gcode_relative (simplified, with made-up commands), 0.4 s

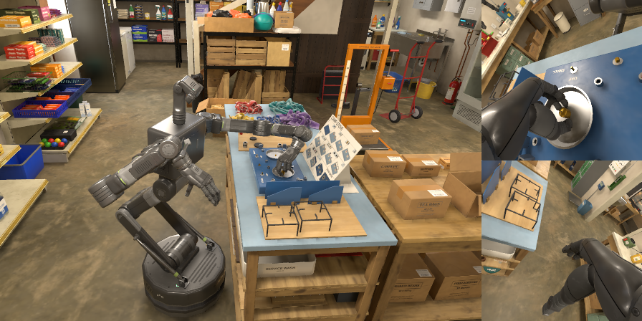R 392 -402 242, 0 0 -100, 99 17 0, 96, tips 15 -12 123, 21 106 124, 4 106 125, -13 107 122, -28 104 102. L 525 193 69, 0 0 -100, 44 90 0, 24, tips 16 -27 124, 24 -66 125, 6 -67 125, -10 -40 64, -21 -39 58. Base. Camera 919 -1264 962, -35 80 -49, 91 42 3

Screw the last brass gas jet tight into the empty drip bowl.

T2 G91 G1 X0.3 Y0.2 Z6.9 A0.0 B0.0 C0.0 S24.2
T2 M100 (little) -0.4 0.1 1.0
